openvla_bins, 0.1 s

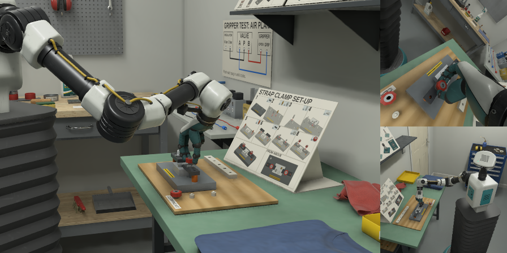R 2 96 1505, 0 98 19, -55 -16 82, 24, tips 14 27 124, 23 66 125, 6 66 124, -11 43 56, -22 42 51. Base. Camera 481, 0 -98 -19

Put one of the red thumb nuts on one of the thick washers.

128 128 128 128 160 133 23 128 128 128 128 128 128 128 128 128 128 128 128 128 128 128 128 128 128
